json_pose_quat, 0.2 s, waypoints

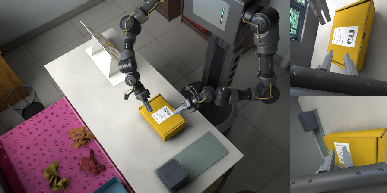R 597 5 134, 9 69 -72, -9 -72 -69, 22. L 501 136 141, 63 -43 -65, -69 9 -72, 30. Base. Camera 1098 643 1522, -33 -43 -84, -72 69 -7
{"right": {"position": [0.597, 0.005, 0.134], "rotation": [0.372, -0.926, 0.061, -0.026], "gripper": 0.022}, "left": {"position": [0.501, 0.136, 0.141], "rotation": [0.135, -0.548, 0.724, -0.396], "gripper": 0.030}, "base": [0.000, 0.000, 0.000]}

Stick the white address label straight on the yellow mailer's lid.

{"right": {"position": [0.603, -0.046, 0.143], "gripper": 0.055}, "left": {"position": [0.504, 0.178, 0.153], "rotation": [0.134, -0.548, 0.724, -0.397], "gripper": 0.055}}
